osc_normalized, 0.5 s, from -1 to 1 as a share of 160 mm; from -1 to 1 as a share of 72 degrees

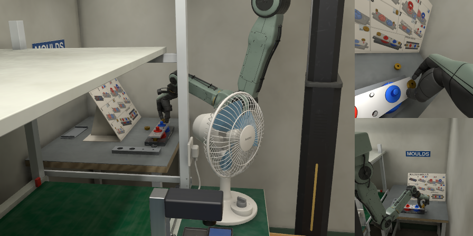R 607 -201 868, 2 -3 -100, 74 -67 4, 18, tips 20 30 149, 20 83 150, 8 52 90, -13 49 80. Base. Camera -59 1437 1371, 33 -90 -27, -94 -33 -3

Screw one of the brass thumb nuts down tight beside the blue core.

[-0.001, 0.001, 0.002, 0.000, 0.002, 0.096, 1.00, 0.004, 0.041, -0.011, 0.009, -0.061, -0.010, -0.006, 0.000, -0.005, 0.000, 0.000, -0.007, 0.000, 0.000, 0.000]
